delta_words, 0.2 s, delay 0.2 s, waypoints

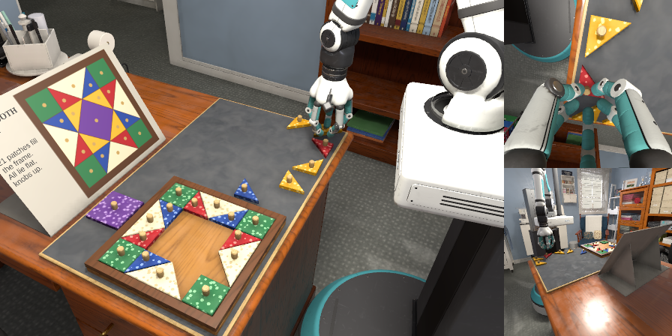R 200 613 927, 0 100 0, -36 0 93, 28, tips 0 -22 147, 21 -7 147, 13 18 147, -13 18 146, -21 -7 146. Base. Camera 704, 0 63 78, 100 -1 0

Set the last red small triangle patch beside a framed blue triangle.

R right 7 down 8 away 11 ccw 1i500500500m500500500r500500500l500500500 B500500499
